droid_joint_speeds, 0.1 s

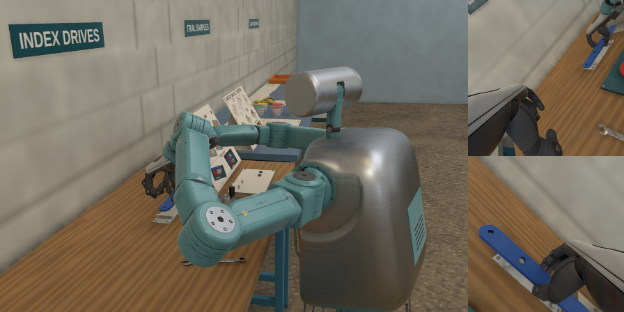R joints 100 13 -82 77 59 -72 50, 636 3 72, 0 0 -100, 96 29 0, 28, tips 15 23 124, 24 66 126, 6 67 125. L joints 108 83 -59 131 88 -93 48, 414 341 203, -1 0 -100, -100 -3 1, 27, tips 16 -17 106, 16 -76 108, 6 -43 74. Torso joints 225. Base. Camera -273 1158 632, 49 -82 -29, -86 -50 -2

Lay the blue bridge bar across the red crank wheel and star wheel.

[0.17, 0.40, 0.06, 1.23, 0.06, -0.54, 0.70, 0.86, 0.000, 0.000, 0.000, 0.000, 0.000, 0.000, 0.000, 0.000, 0.000, 0.01, 0.00, 0.01, -0.01, 0.01, -0.01, -0.01, 0.71, 0.000, 0.000, 0.000, 0.000, 0.000, 0.000, 0.000, 0.000, 0.000, -0.004, 0.000, 0.000, 0.00]
